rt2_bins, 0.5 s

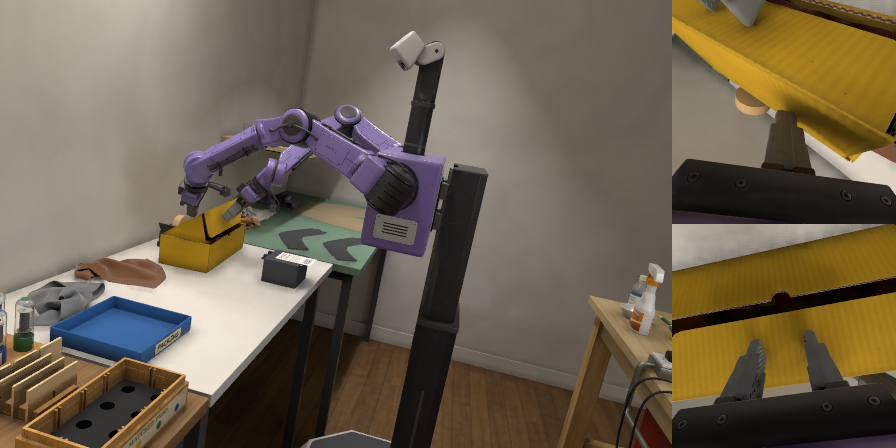R 598 -93 151, 61 4 -79, -7 100 0, 43. L 683 3 158, 30 -55 -78, -5 81 -59, 0. Base. Camera -62 1491 554, 19 -96 -22, -96 -22 17

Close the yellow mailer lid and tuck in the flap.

0 130 129 127 128 128 128 138 127 129 129 128 128 128 247 128 128 128
